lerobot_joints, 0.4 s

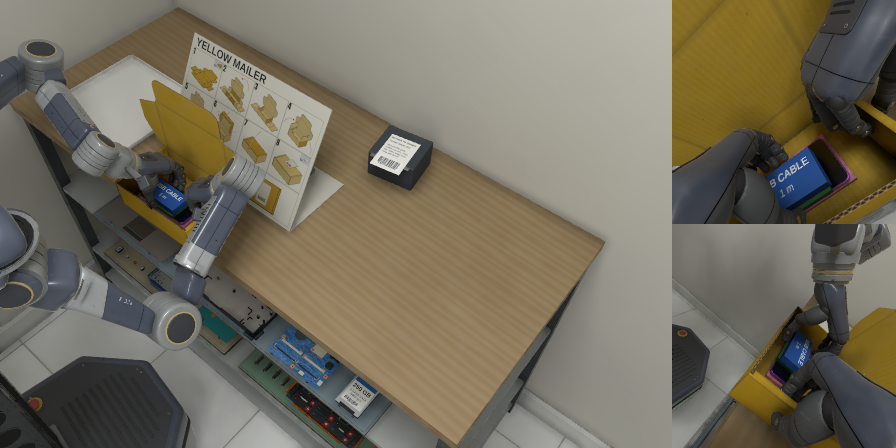R joints 24 43 -39 80 69 -105 -72, 460 -89 920, -1 5 -100, -25 97 5, 4, tips 14 33 124, 19 52 125, 4 52 125, -12 52 121, -28 88 110. L joints 20 76 -101 110 37 -93 103, 434 34 919, 0 0 -100, -98 -17 0, 59, tips 15 -10 124, 21 -84 125, 4 -83 125, -13 -84 122, -28 -86 109. Torso joints 596. Base. Camera 95 -957 2011, 41 48 -78, 76 -65 0
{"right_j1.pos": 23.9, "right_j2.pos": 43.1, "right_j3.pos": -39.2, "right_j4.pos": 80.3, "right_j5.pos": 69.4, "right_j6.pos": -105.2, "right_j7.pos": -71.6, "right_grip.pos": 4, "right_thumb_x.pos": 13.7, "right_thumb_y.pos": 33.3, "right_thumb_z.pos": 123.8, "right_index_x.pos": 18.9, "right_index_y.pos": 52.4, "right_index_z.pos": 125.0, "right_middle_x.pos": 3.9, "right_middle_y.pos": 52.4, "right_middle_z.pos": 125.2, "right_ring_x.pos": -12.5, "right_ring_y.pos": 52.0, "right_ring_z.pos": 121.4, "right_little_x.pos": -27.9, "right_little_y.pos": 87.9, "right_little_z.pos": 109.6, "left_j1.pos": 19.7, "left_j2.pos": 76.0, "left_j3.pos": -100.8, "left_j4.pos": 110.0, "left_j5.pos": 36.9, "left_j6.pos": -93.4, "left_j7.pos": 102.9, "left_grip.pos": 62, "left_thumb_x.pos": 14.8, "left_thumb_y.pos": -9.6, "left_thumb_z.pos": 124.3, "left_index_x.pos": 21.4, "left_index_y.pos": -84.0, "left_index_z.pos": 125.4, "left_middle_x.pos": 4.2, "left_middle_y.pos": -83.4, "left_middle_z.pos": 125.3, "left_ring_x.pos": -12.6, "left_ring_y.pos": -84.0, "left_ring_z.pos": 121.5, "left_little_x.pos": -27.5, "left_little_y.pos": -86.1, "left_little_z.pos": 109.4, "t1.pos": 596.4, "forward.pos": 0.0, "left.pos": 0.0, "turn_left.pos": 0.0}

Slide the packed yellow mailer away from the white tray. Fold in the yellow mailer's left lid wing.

{"right_j1.pos": 23.8, "right_j2.pos": 43.2, "right_j3.pos": -39.1, "right_j4.pos": 80.5, "right_j5.pos": 69.5, "right_j6.pos": -105.3, "right_j7.pos": -71.3, "right_grip.pos": 0, "right_thumb_x.pos": 13.5, "right_thumb_y.pos": 54.3, "right_thumb_z.pos": 115.9, "right_index_x.pos": 20.0, "right_index_y.pos": 36.5, "right_index_z.pos": 117.5, "right_middle_x.pos": 4.2, "right_middle_y.pos": 47.9, "right_middle_z.pos": 123.8, "right_ring_x.pos": -12.3, "right_ring_y.pos": 50.5, "right_ring_z.pos": 120.3, "right_little_x.pos": -27.3, "right_little_y.pos": 89.3, "right_little_z.pos": 109.5, "left_j1.pos": 24.0, "left_j2.pos": 80.8, "left_j3.pos": -95.1, "left_j4.pos": 116.7, "left_j5.pos": 42.4, "left_j6.pos": -96.3, "left_j7.pos": 100.3, "left_grip.pos": 62, "left_thumb_x.pos": 14.8, "left_thumb_y.pos": -9.5, "left_thumb_z.pos": 124.3, "left_index_x.pos": 21.4, "left_index_y.pos": -84.2, "left_index_z.pos": 125.3, "left_middle_x.pos": 4.3, "left_middle_y.pos": -84.4, "left_middle_z.pos": 125.3, "left_ring_x.pos": -12.6, "left_ring_y.pos": -84.2, "left_ring_z.pos": 121.5, "left_little_x.pos": -27.5, "left_little_y.pos": -85.7, "left_little_z.pos": 109.2, "t1.pos": 595.6, "forward.pos": 0.2, "left.pos": 0.1, "turn_left.pos": 0.0}
